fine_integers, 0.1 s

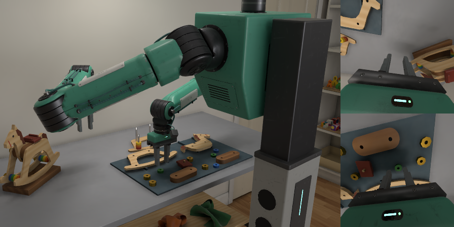R 337 129 58, 0 0 -100, 0 100 0, 34. L 561 334 176, 0 -1 -100, 1 100 -1, 34. Base. Camera -683 951 673, 73 -61 -31, -64 -77 2
33666,12947,5827,-69,-31407,-19,3428,56078,33390,17612,-80,-31400,139,3424,0,0,0

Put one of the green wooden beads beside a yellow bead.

33798,13022,5286,-61,-31406,-20,3428,56079,33371,17613,-79,-31399,127,3424,11,18,1
